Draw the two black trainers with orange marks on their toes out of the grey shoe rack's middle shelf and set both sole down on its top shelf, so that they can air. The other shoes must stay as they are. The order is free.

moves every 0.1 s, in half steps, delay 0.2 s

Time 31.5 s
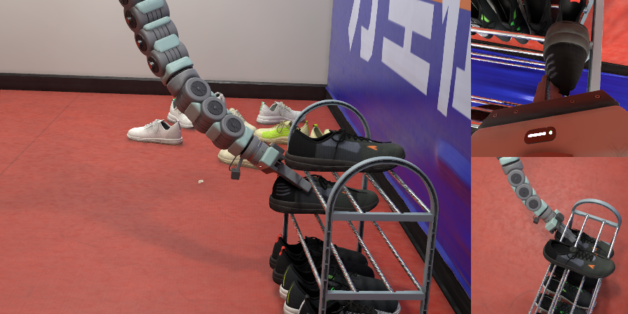C515 R553649743584555496482534592006e454570766

R406480477
R400484480
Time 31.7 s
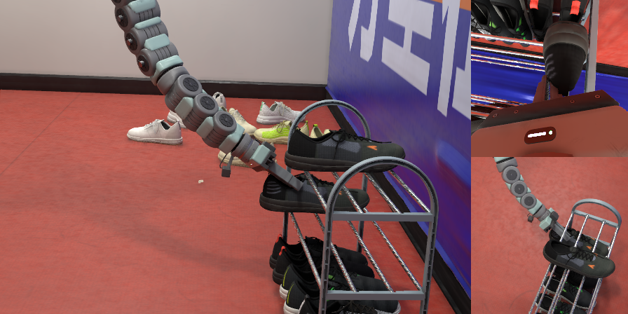C515 R547648742583555496482534592006e450570767

R397486479499500496500
R397488479
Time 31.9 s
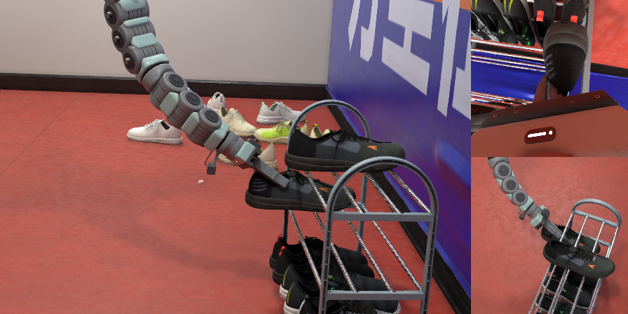C515 R537646739583555497481534592006e441570768

R397484476501500494500
R397480479
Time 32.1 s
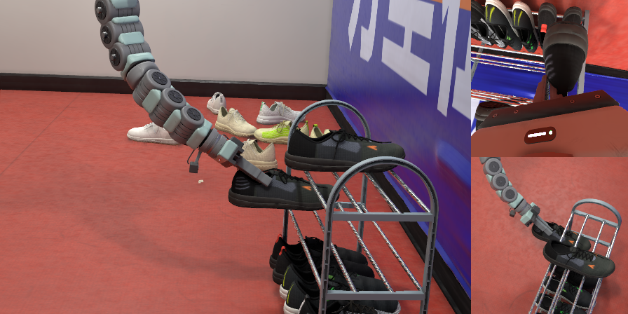C515 R525644738584555497481534592006e432569769

R398476481501502492500
R402466486500502487500
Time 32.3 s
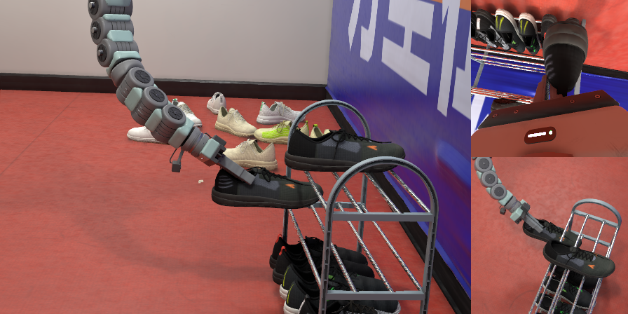C515 R514643735584554498481534592006e423568769

R408452486501502482500
R417438489501502479500
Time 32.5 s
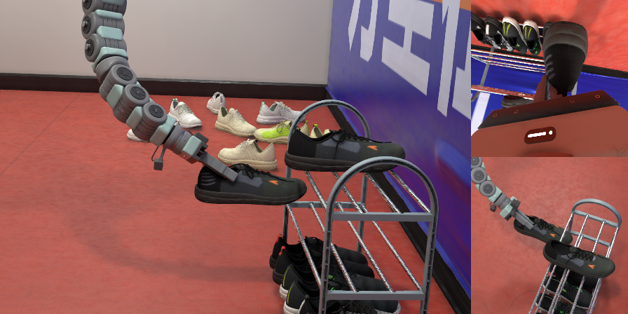C515 R503640733585552498481534592006e416566769

R447416491500502474500
R481398495500500474500
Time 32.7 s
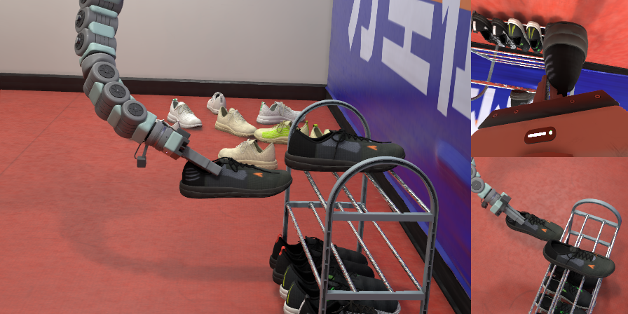C515 R493635732588547498483535592006e409563770

R523398497501500479500
R556410497500502487500
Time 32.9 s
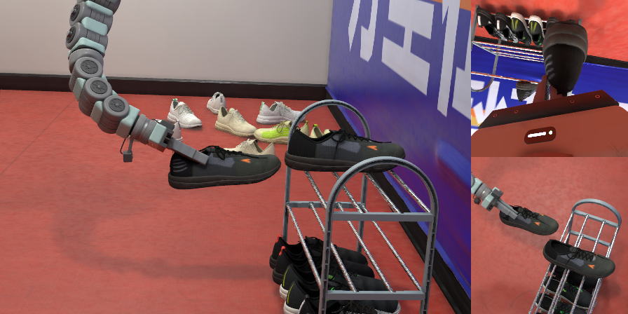C515 R486627731592540498486536592006e404561771

R581432500501502494500
R595450507501500502500
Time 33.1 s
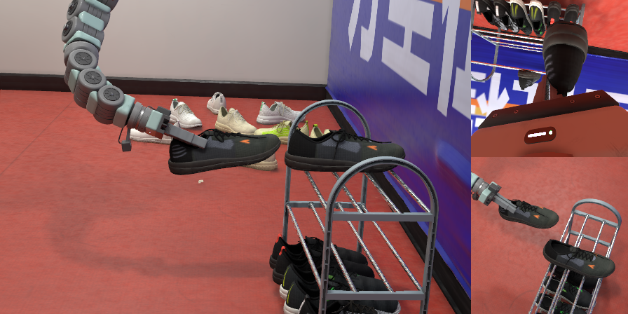C515 R489614731594533498489536593006e403556774

R601464505499500508500
R602472504499500511500
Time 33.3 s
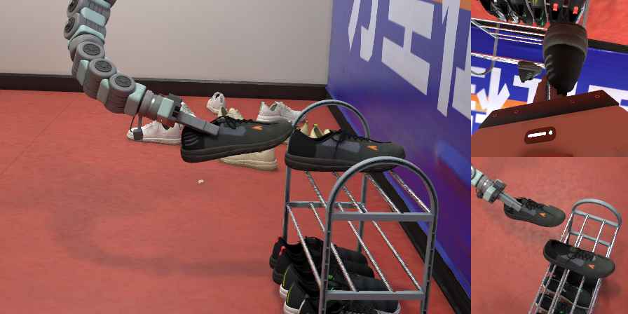C515 R499608732594534498489536593006e405555774

R603476505500500510500
R606478505500500510500
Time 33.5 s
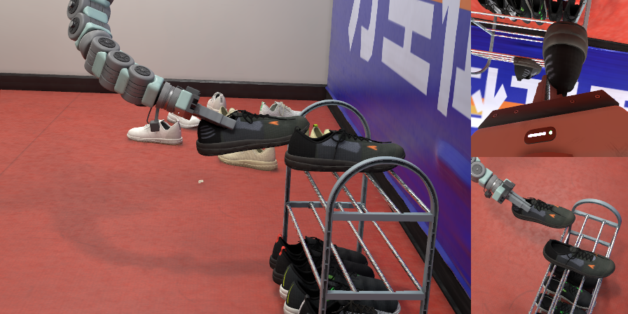C515 R507605732593538498487536592006e407555773

R606486505500500510500e602516506
R608490504499500508500e619512518
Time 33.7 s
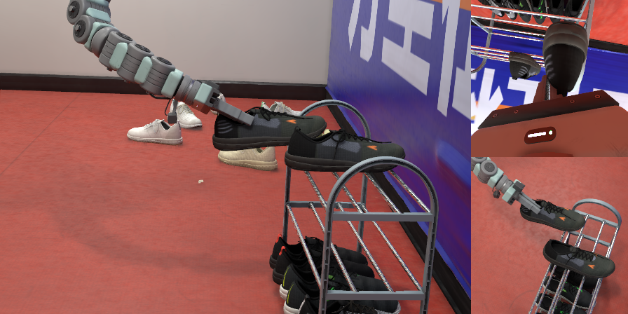C515 R518603733591542497486536592006e412556770

R609500506500500510500e621504511
R606510505500500510500e613500505
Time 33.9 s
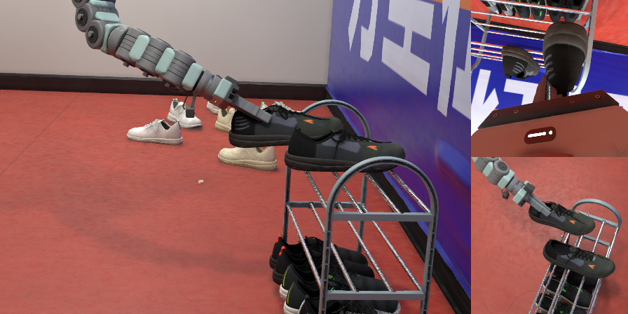C515 R529602733588546497484536592006e422557771

R595514507501500507500e600498500
R580514508501498504500e582498497
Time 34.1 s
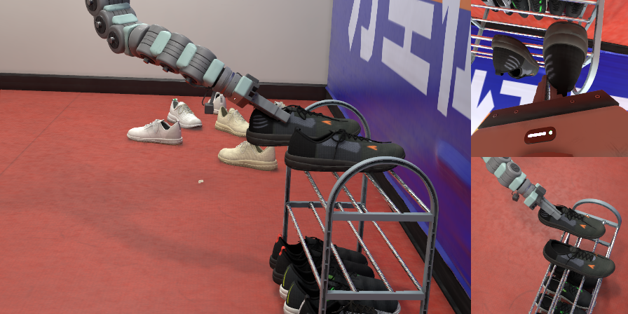C515 R540602734586550497483535592006e435558773

R555520508502498503500e552502492
R529526505
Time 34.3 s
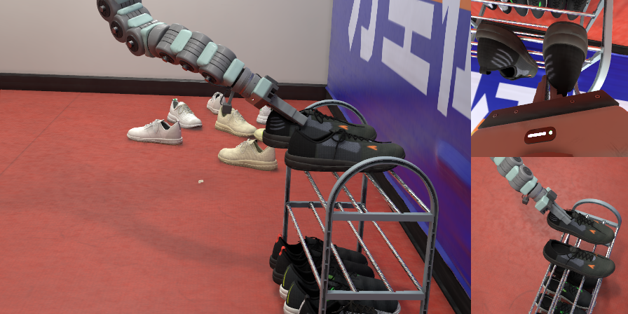C515 R553604734584554496482535592006e450557773

R510518503500500500500
hold
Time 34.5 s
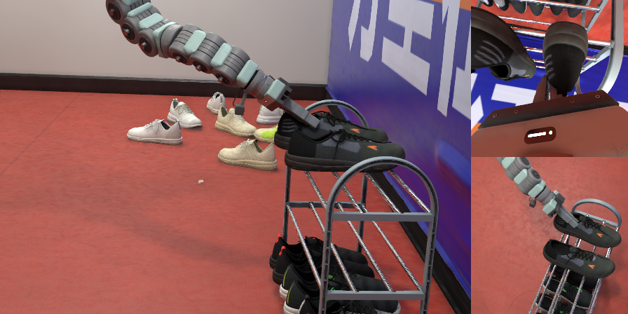C515 R557605735584555497481534592006e453558772

hold
R501506502502500503526
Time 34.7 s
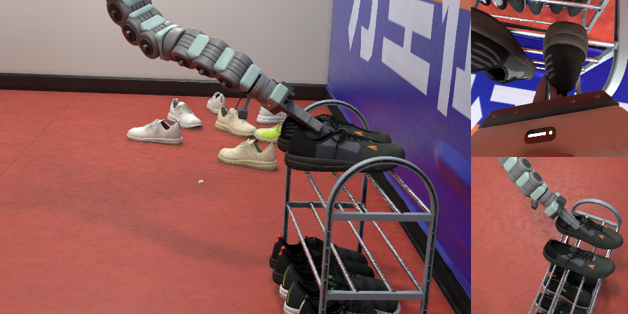C515 R558607735585553497482535592006e453559771

hold
hold
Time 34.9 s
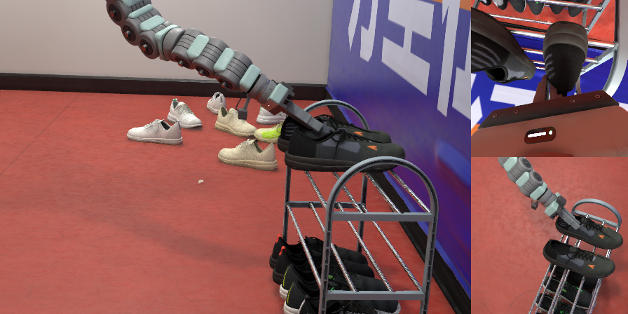C515 R558607735584553497482535592006e453559771

R503504500
hold
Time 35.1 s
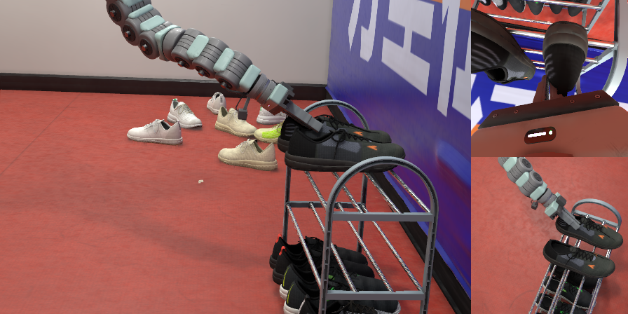C515 R558607735584554497482534592010e453559771

hold
R495502507
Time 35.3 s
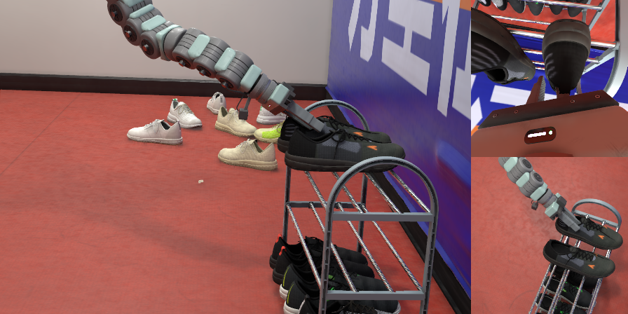C515 R559607734584554497481534592027e453559771

R485480510499500496500
R469456512499500493500
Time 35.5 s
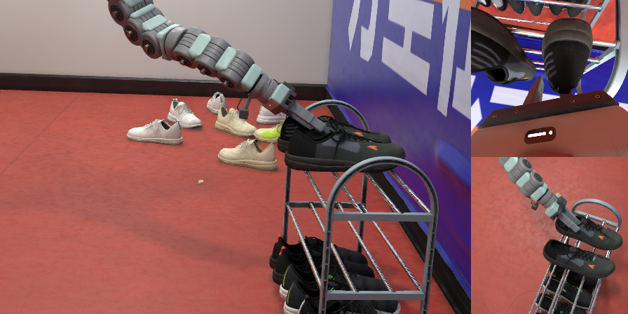C515 R559607734584555497481534592031e454558771

R442446507500500490500
R420450502501500489500e417490517
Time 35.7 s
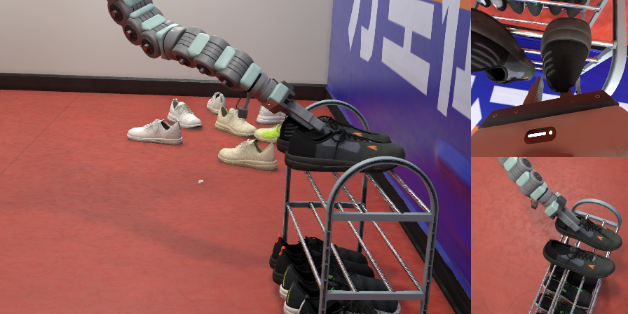C515 R557605735584554497481534592032e452558772

R404456497500500487500e403492513
R396470498500498490500e392492509
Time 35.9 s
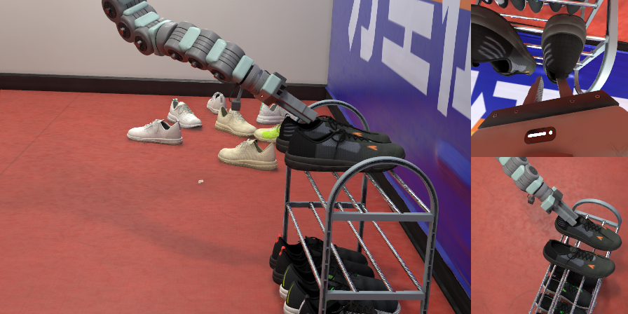C515 R552600736586552497483534592032e446557774

R399480495499498493500e398492499
R405492496501500494500e404488497
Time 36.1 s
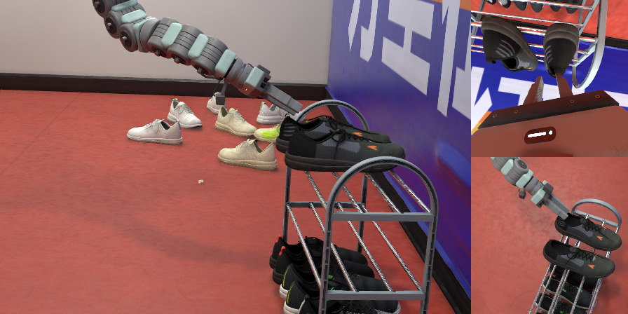C515 R541595736588548497484535592032e437555776

R422500498e417482494
R438502498500500497500e435480492
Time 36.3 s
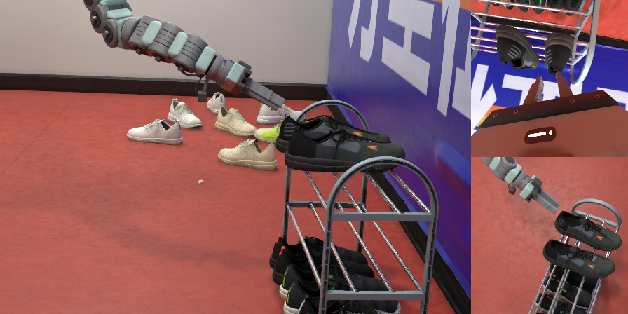C515 R530592735589546497484536592032e426555776

R462500497
hold
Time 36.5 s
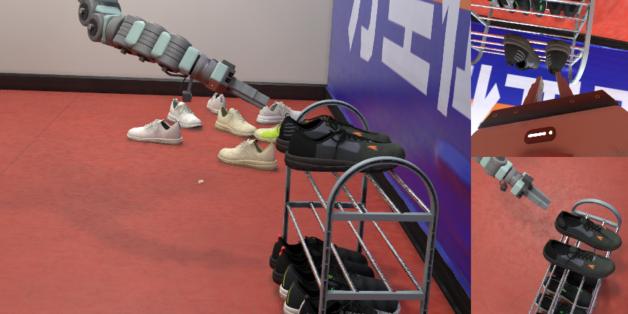C515 R522592735589545497485535592032e416553776

hold
hold
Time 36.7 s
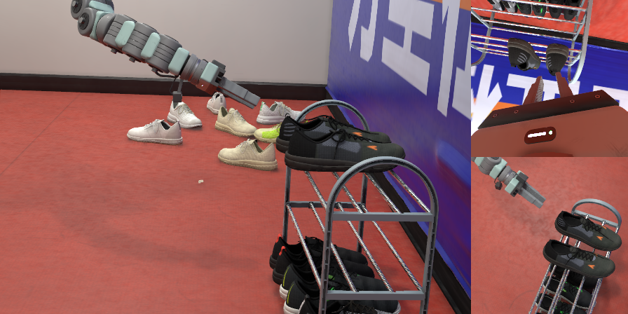C515 R517592734590544497485536592032e411551775

hold
hold
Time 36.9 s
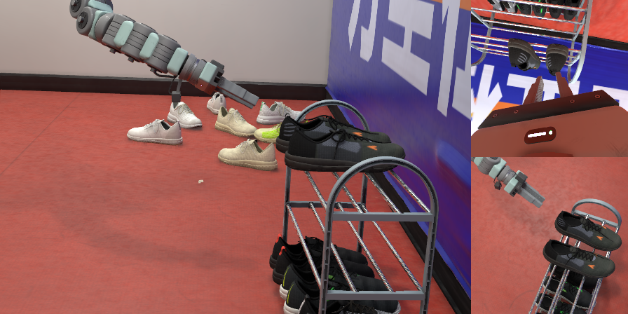C515 R517592735590544497485536592032e411551775

hold
hold
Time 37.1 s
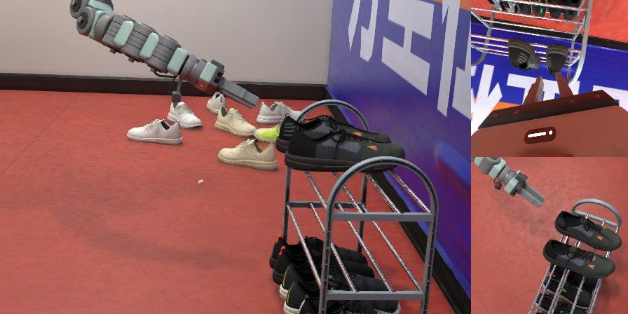C515 R517592735590544497485536592032e411551775

hold
hold
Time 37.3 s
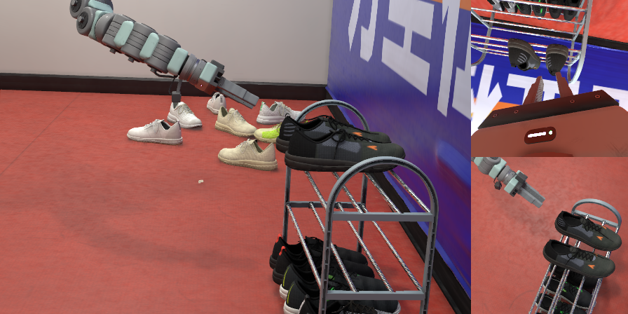C515 R517592735590544497485536592032e411551775

hold
hold
